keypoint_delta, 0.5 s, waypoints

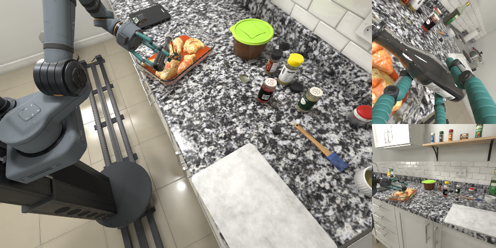R -117 518 598, 81 34 -48, 32 -94 -12, 64. Camera 647, -5 86 50, 100 6 0

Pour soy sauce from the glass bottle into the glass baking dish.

R525495509504492502496508502
